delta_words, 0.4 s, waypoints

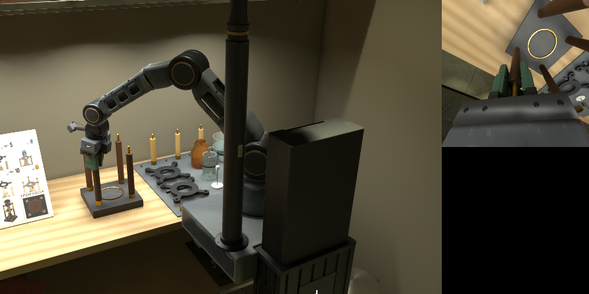R -402 690 1384, -17 98 6, 29 -1 96, 21. Base. Camera 880, 1 41 91, 100 -2 0

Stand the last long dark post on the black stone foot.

R right 1 open 11 B500500500
